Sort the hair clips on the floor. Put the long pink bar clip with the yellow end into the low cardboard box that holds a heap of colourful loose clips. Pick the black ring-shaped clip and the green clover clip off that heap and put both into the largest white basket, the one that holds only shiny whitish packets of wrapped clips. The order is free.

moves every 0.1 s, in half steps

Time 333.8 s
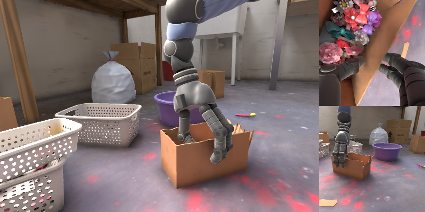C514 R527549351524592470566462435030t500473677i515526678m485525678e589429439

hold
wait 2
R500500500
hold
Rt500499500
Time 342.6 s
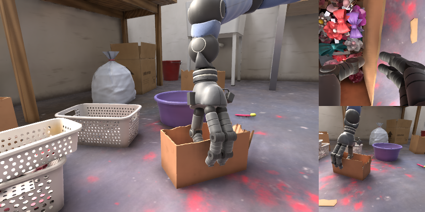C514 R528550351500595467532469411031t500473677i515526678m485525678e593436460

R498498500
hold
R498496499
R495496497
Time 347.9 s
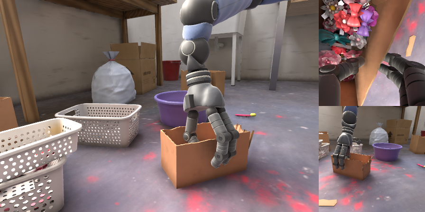C514 R529551350510594467558467425030t500473676i515526678m485525678e591433453

R495496497
R500496500500500500500
R502498501
hold
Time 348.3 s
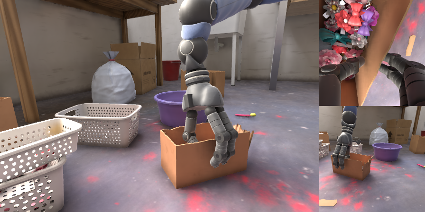C514 R528551351511594467558467425030t500473677i515526678m485525678e591433453

hold
hold
hold
hold
R500494500t500499499
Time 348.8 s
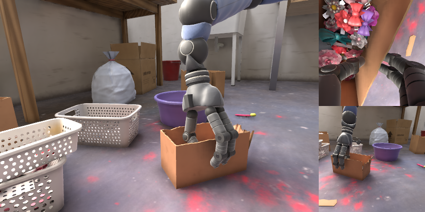C514 R529551350511594467558467426030t500473677i515526678m485525678e591433453

R500490500
R498484500
R494482501502502500500
R490484500500508502500t500501501
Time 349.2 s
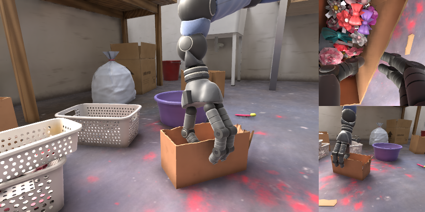C514 R528548351510594467557468425031t500472676i515526678m485525678e591431453

R487490499500514502500
R483492498501522504500
R478492495501528504500
R472494496499528504500
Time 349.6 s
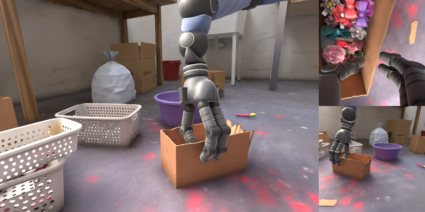C514 R523547350502594467544469416030t500473677i515526678m485525678e592433455

R472498494499524502500
R478500495500518502500
R486496495500512502500
R493496498500506502500
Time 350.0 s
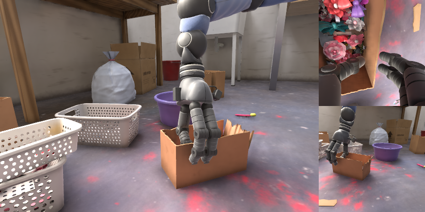C514 R518547349497594466533469411030t500473677i515526678m485525678e592435455

hold
hold
hold
R502498500497508497500
R501498498492516494500
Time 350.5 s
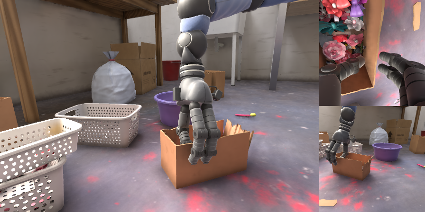C514 R518547349497594466531468410030t500473677i515526678m485525678e592435455

R501500498490524492500
R501502498487528491500
R501504496487528491500
R501504498488526493500e510528524
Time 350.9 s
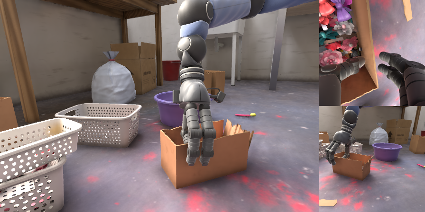C514 R519548348496591459510459409030t500473677i515526678m485525678e594441460

R501504498490518494500
R502502500493512496500
hold
R500496500
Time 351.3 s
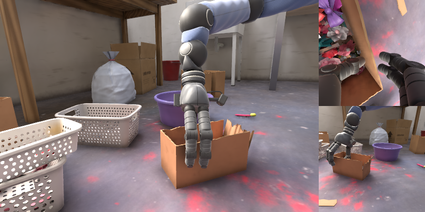C514 R519549348495589454499454411030t500473677i515526678m485525678e596444464

hold
Rt500500499
hold
R500500500
R500502500
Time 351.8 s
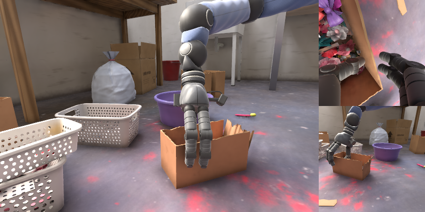C514 R519550347495589454499454411030t500473676i515526678m485525678e596444464

R502502500
R502500500
R500500500
R500502500
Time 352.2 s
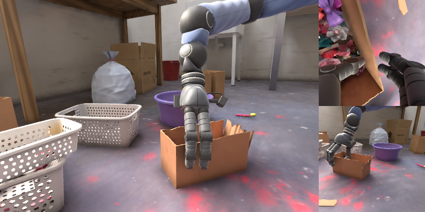C514 R519550347495589454499454411030t500473676i515526678m485525678e596445464

hold
R500500500
R500500500
R502500500
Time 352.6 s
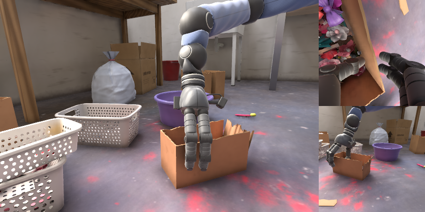C514 R519551347495589454499454411030t500473676i515526678m485525678e596445463

R502500500
R500500500
R500500500t500500501
R500496500
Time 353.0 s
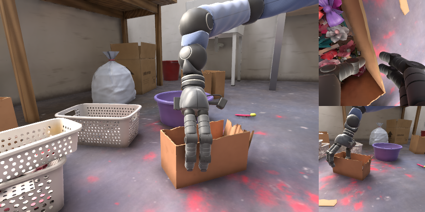C514 R519552347495589454499454411030t500474676i515526678m485525678e596446463

Rt500499501
hold
hold
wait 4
R499498502
